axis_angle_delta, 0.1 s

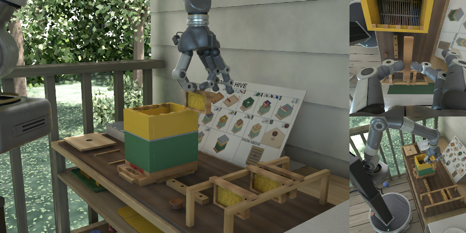R 432 -370 288, 2 -2 -100, 81 -59 2, 12, tips 0 -19 158, 30 94 176, 0 16 160, -30 95 176. Base. Camera -542 -611 445, 93 30 -23, 30 -95 0

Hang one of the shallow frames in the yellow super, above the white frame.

position: 0.5 5.3 0.8; rotation: 0.88 0.28 0.38 1.1; gripper: 0.0; thumb: 0.0 0.6 -0.4; index: 0.0 0.0 0.0; middle: 0.0 -1.2 -0.6; ring: 0.0 -0.1 0.0
base: 0.0 0.0 0.0
